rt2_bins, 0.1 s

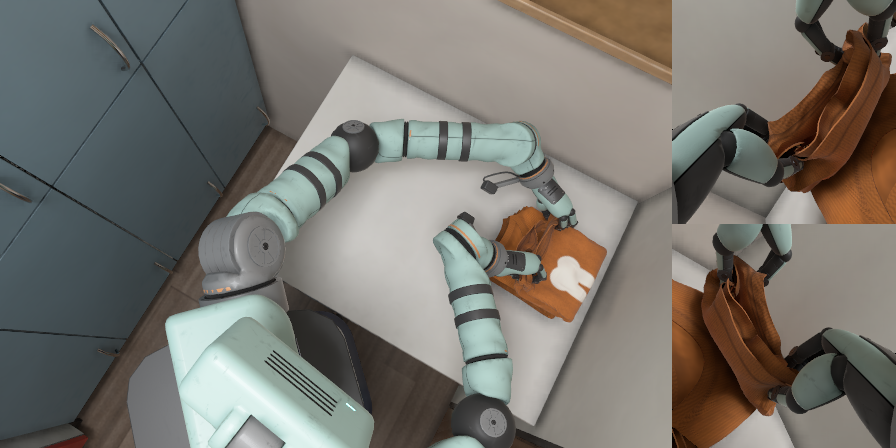R 551 98 108, 26 -31 -91, 88 -31 36, 3, tips 10 30 104, 18 46 105, 4 47 105. L 646 180 108, 27 -31 -91, -40 82 -40, 2, tips 16 -33 103, 18 -47 105, 4 -46 104. Base. Camera 163 56 1146, 6 22 -97, 96 -28 0

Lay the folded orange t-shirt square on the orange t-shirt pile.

0 127 130 126 131 131 128 255 128 128 128 128 128 128 128 128 128 126 129 126 130 131 128 255 128 128 128 128 128 128 128 128 128 128 128 128
